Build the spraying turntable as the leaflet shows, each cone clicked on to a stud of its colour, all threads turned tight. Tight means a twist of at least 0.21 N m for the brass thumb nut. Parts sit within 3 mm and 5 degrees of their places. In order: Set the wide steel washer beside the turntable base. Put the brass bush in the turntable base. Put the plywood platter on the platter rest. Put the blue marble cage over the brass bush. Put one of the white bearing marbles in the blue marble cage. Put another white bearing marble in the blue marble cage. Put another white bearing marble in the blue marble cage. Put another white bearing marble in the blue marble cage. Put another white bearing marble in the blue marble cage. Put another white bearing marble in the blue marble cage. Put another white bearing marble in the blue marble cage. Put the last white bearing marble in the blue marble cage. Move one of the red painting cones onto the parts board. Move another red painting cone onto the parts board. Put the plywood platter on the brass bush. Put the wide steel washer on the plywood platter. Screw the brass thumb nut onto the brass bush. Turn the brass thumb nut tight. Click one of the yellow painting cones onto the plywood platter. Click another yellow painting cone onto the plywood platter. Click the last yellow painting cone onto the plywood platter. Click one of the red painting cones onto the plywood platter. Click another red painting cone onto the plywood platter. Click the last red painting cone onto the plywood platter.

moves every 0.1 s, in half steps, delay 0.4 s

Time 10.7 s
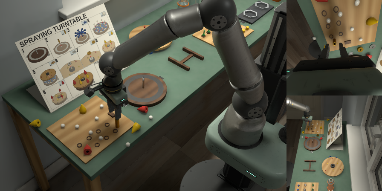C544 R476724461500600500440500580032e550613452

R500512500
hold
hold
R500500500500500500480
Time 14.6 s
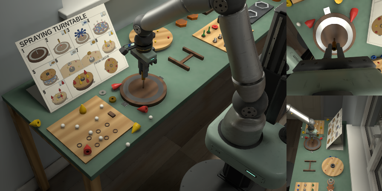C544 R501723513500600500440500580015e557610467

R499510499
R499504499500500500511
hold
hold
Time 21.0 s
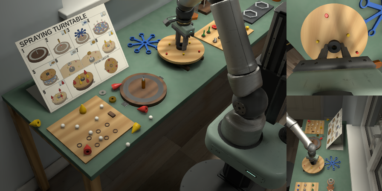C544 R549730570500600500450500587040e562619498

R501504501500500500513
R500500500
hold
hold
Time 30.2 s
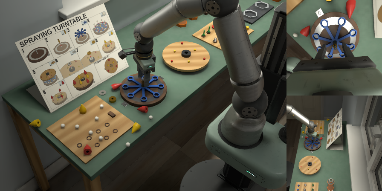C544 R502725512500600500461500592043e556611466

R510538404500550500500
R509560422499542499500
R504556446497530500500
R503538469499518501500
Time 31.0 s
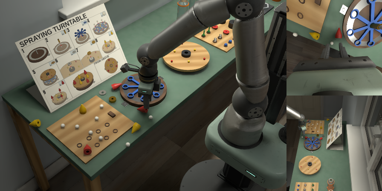C544 R506728476500600500526500597030e567606455

hold
hold
R511528495
R520554489
R514554495
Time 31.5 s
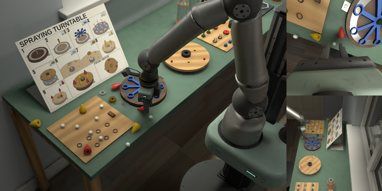C544 R506729475500600500528500596030e566606455

R504542499
R501524499
hold
hold
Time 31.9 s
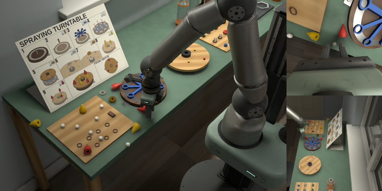C544 R508737474500600500528500596030e563607454

R499500501500500500482
hold
R500500500
hold
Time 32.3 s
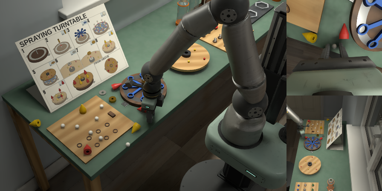C544 R509741473500600500528500596030e558609454

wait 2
R498474507
R494448517
R486438544
R477448569
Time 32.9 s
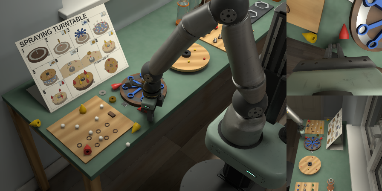C544 R509741474500600500528500596015e558609454

R474472583
R476500579
R483520552
R492528521
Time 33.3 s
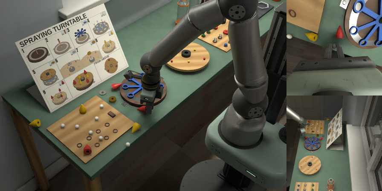C544 R507732478500600500528500596015e564607455

R497526506
R499522501
R500514500
R501504501500500500508
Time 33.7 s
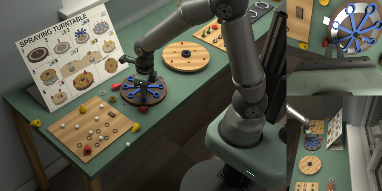C544 R502730494500600500528500596015e558609459

hold
R500500500
hold
hold
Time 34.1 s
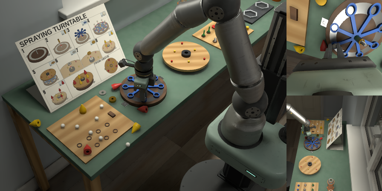C544 R502735495500600500528500596015e554611460

hold
R486474497500500500508
R465454495
R432462490
R403480485
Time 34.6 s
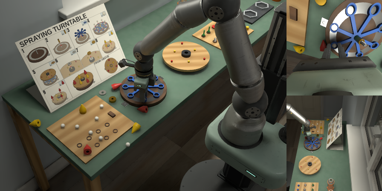C544 R502735495500600500528500596023e554611460

R389492482
R386498482
R390502484
R400502485
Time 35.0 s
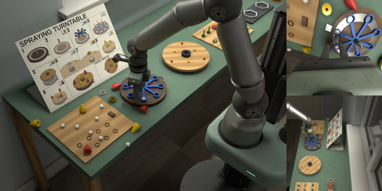C544 R494728494500600500528500596031e553611459

R425500489
R451500492
R477500497
hold
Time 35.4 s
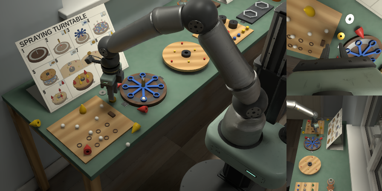C544 R466727489501600500528500596031e534622457

hold
hold
R500500500
hold
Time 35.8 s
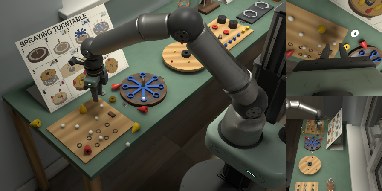C544 R457727488501600500528500596031e530625457

hold
R500466500
R500428500
R500400500
R500394500
R500414500
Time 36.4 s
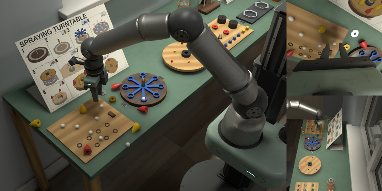C544 R457727488500600500528500596031e530625457

R500444500
R500474500
R500492500
hold
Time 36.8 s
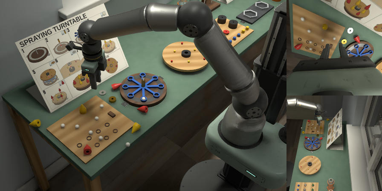C544 R457705488500600500528500596031e538619456

hold
R500500500
hold
hold
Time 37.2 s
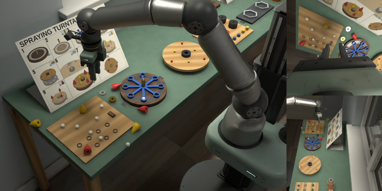C544 R457700488500600500528500596031e539619456

R500534500
R500572500
R500600500
R500606500
R500586500
R500556500
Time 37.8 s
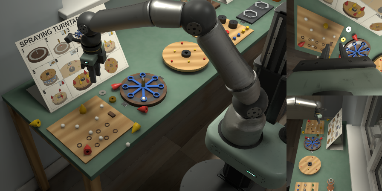C544 R457708488500600500528500596031e537620456

R500528500
hold
hold
hold
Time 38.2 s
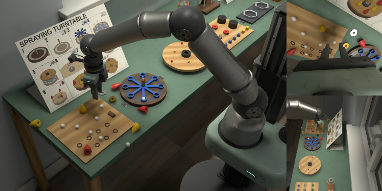C544 R457725488500600500528500596031e531624457

hold
R511528497
R521554493
R514556495
R504542499
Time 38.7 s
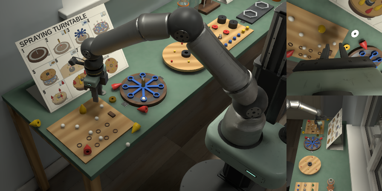C544 R457728488500600500528500596031e530625457

R500522500
R500506500
hold
R500500500500500500481
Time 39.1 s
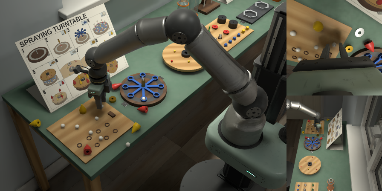C544 R460738487500600500528500596031e528628457

hold
hold
hold
hold
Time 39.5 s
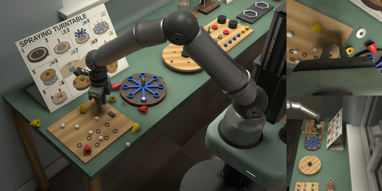C544 R460739487500600500528500596028e527628457

hold
R514470506
R534442515
R563442528
R588460540
R602480546
R598500544
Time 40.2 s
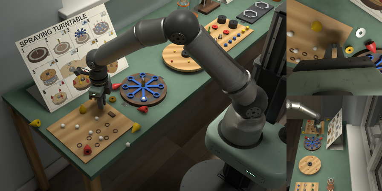C544 R462735488500600500528500596015e532624457

R566520531
R534532515
R513534505
R504526502
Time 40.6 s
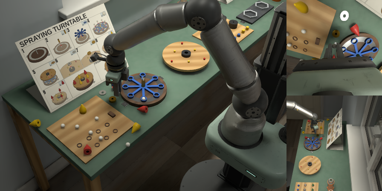C544 R482728497500600500528500596015e546615461

R500516500
R500506500500500500508
hold
hold
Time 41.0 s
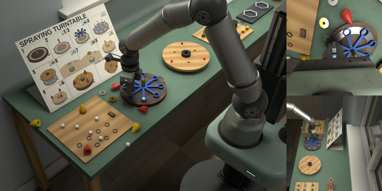C544 R489733500500600500528500596015e546615462

hold
hold
hold
R489474491500500500508
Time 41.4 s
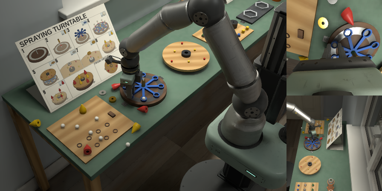C544 R489735500500600500528500596023e544616462

R474454478
R447462456
R422480439
R411492427
R411498427
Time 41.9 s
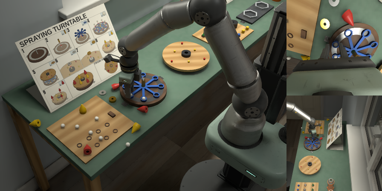C544 R486730498500600500528500596031e546615461

R415502432
R422502436
R440500452
R462500470
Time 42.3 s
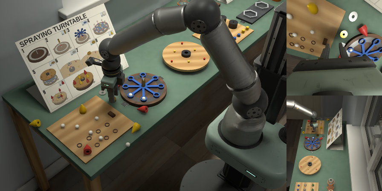C544 R470727485500600500528500596031e541618456

R482500487
hold
hold
hold
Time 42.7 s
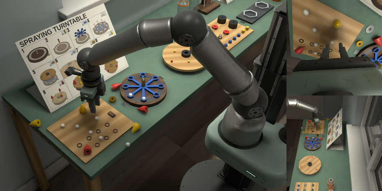C544 R454727472500600500528500596031e531625450

hold
R511528497
R519556493
R513556493
R506542497
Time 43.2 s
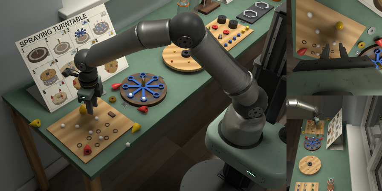C544 R454727471500600500528500596031e530625450

R501522501
R499508501
hold
hold
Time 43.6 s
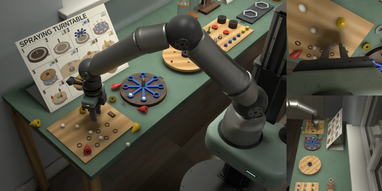C544 R457738470500600500528500596031e528628450

R500498500500500500482
hold
hold
hold
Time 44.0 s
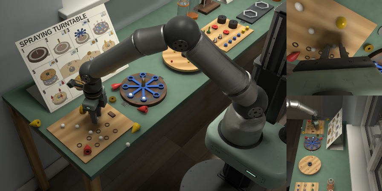C544 R456739471500600500528500596031e527628450

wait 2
R507476510
R515450524
R531444550
R547454572
R556472587
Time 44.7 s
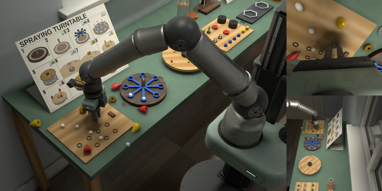C544 R456739471500600500528500596015e527628450

R559490593
R559500596
R559500593
R555506586
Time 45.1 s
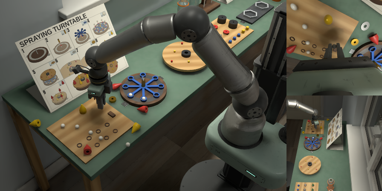C544 R464728483500600500528500596015e537620456

R547514575
R529524547
R512530521
R503530506
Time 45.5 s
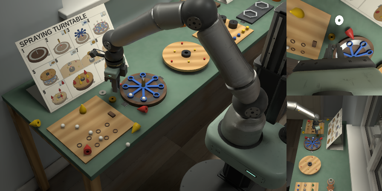C544 R476727502500600500528500596015e540618463

R501522501
R501512499
R500504500500500500508
hold
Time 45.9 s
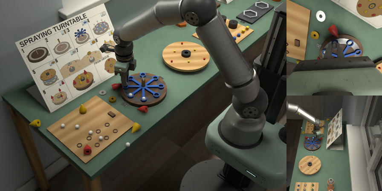C544 R483732513500600500528500596015e540619468

hold
hold
hold
hold
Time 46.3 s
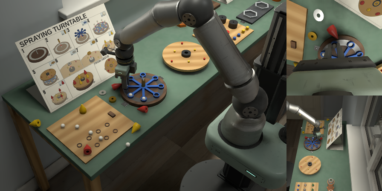C544 R483735513500600500528500596023e538620469

R493476487500500500508
R484456471
R467462443
R452480418
R447490404
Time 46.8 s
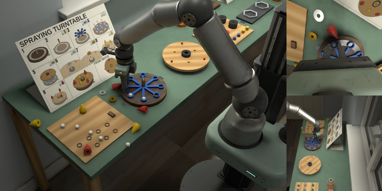C544 R482733512500600500528500596030e539620468

R447498404
R445500403
R445500403
R445500403
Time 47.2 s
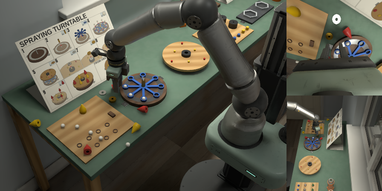C544 R475727499500600500528500596031e540618462

R444502404
R447500410
R454500417
R465500437
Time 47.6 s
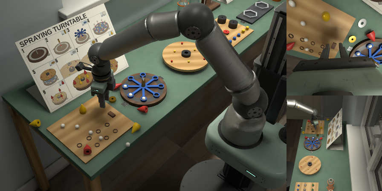C544 R463727477500600500528500596031e536621453

R477500458
R489500483
R497500494
hold
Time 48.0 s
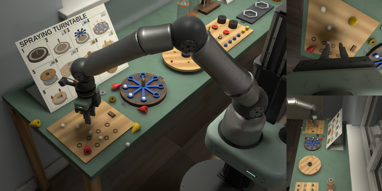C544 R452727458500600500528500596031e531625445

hold
hold
R510528496
R519556493
R514556495
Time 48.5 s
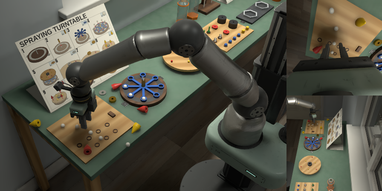C544 R450727454500600500528500596031e529627443

R507542499
R501524499
hold
hold
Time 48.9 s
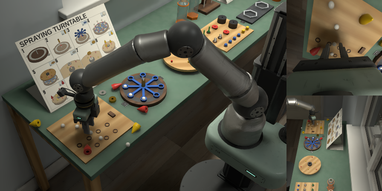C544 R452736453500600500528500596031e528629442

R500500500500500500481
hold
hold
hold
hold
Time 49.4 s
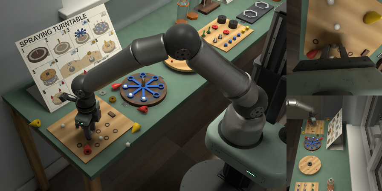C544 R452739453500600500528500596031e527630442

hold
R511474509
R525448520
R550442538
R571456554
R585472565
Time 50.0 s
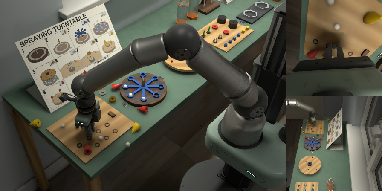C544 R452739453500600500528500596015e527630442

R589490567
R592498570
R592500570
R592500570
